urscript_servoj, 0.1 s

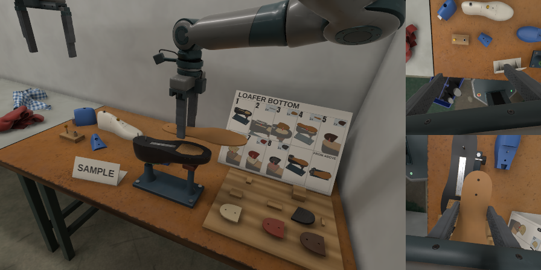R joints 60 57 -89 122 63 -79 -10, 455 -294 216, 0 0 -100, 98 -22 0, 58. L joints 85 40 -91 114 85 -87 73, 547 179 376, 0 0 -100, 0 -100 0, 128. Torso joints 930. Base. Camera -114 -413 521, 87 10 -48, 16 -98 9
servoj([1.0540, 1.0008, -1.5522, 2.1265, 1.1024, -1.3704, -0.1817]) # right
rq_move(140) # right
servoj([1.4827, 0.7065, -1.5900, 1.9852, 1.4769, -1.5272, 1.2825]) # left
rq_move(0) # left
set_torso([0.930])
set_base([0.000, 0.000, 0.0000])

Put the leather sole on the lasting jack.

servoj([1.0443, 0.8697, -1.5718, 2.1662, 1.0560, -1.4348, -0.0283]) # right
rq_move(163) # right
servoj([1.4820, 0.7070, -1.5901, 1.9859, 1.4763, -1.5263, 1.2827]) # left
set_base([0.000, 0.000, 0.0002])
